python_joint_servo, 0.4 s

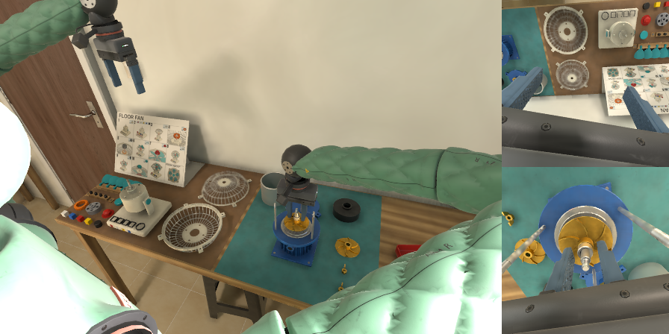R joints 105 38 -116 119 -88 70 -115, 656 -99 932, 0 0 -100, -21 98 0, 32. L joints 138 69 -102 124 123 -107 54, 516 350 1334, 0 0 -100, 8 100 0, 110. Torso joints 665. Base. Camera 108 -363 1571, 64 49 -59, 56 -82 -8
right.servo_j([1.828, 0.669, -2.018, 2.068, -1.537, 1.223, -2.000])
right.gripper.move(0.032)
left.servo_j([2.409, 1.198, -1.783, 2.162, 2.142, -1.863, 0.942])
left.gripper.move(0.110)
torso.move(0.665)
base.move(0.000, 0.000, 0.000)

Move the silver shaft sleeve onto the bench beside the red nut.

right.servo_j([1.825, 0.667, -2.018, 2.065, -1.540, 1.221, -2.000])
